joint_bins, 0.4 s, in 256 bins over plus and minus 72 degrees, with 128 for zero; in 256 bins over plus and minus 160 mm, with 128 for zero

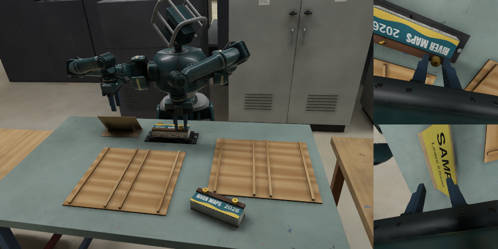R joints 128 66 -100 117 -65 104 -26, 354 -284 129, 1 0 -100, 98 -18 1, 42. L joints 122 10 -113 81 -56 79 58, 474 8 74, 1 -1 -100, 6 100 -1, 28. Torso joints 252. Base. Camera 1509 87 696, -86 -4 -51, -1 100 -7

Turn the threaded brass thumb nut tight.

128 128 128 128 128 128 128 98 136 124 116 128 140 120 207 64 128 128 128 128
